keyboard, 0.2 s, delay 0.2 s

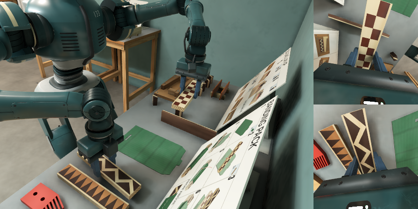R -118 468 388, 0 100 0, 62 0 78, 43. L 144 370 663, 0 100 0, -89 0 46, 43. Base. Camera 500, 3 54 84, 100 -6 0

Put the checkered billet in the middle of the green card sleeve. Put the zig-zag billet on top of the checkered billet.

R> a8 r21 s14 e13 x9 L> a37 f12 s30 e1 x8
